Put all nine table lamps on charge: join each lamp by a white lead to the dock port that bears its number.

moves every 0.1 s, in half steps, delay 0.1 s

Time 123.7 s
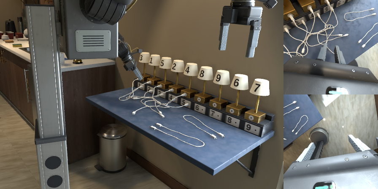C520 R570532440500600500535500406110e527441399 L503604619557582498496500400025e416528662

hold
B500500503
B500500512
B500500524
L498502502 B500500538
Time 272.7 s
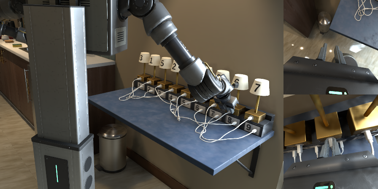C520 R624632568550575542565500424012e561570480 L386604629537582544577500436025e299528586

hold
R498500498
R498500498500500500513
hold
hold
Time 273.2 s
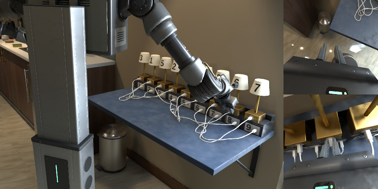C520 R624632568550575542565500424017e561570480 L386604629537582544577500436025e299528586

hold
R498498500
R489480491
R475460484500504500500
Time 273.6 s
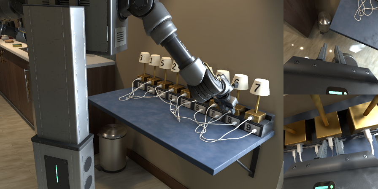C520 R624631567550575542565500424025e560570478 L386604629537582544577500436025e299528586

R467454489498516502500
R462466501498530504500e485516511
R461484513496538506500
R461498515495540508500
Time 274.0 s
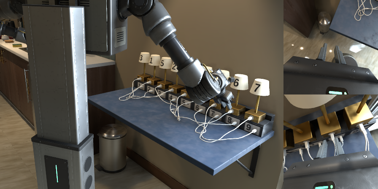C520 R617624566554577535554500416025e559571477 L386604629537582544577500436025e299528586

R461504515495542510500
R461506513497542510500
R461504511497542508500
R461504511497542508500
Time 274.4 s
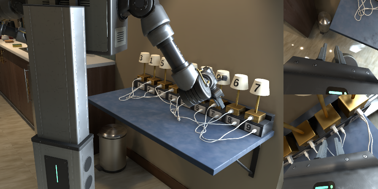C520 R609625569556581515525500403025e553578488 L386604629537582544577500436025e299528586

R461504513497542510500
R461506513499542510500
R461506513499542510500
R461506511499540508500
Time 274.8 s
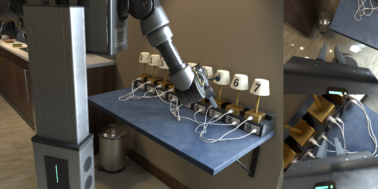C520 R601626571553585498496500400025e551581498 L386604629537582544577500436025e299528586

R463504511501540508500
R461504511501540510500
R461504513501542510500
R461506513501542508500
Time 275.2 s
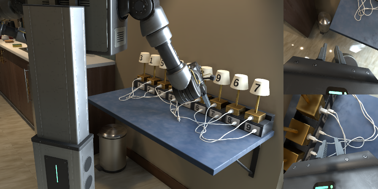C520 R594626573546588487472500404025e549582504 L386604629537582544577500436025e299528586

R463506513503542508500
R461506511505540508500
R461504511505540508500
R461504513506542506500
